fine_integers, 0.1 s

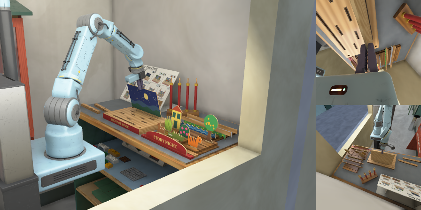R 610 190 203, 24 0 -97, 97 -2 24, 3. Camera -467 -1150 603, 64 71 -28, 75 -67 1
60960,18972,20317,21069,20736,2544,323

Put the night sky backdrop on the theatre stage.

62863,18938,20529,21678,21341,1450,109
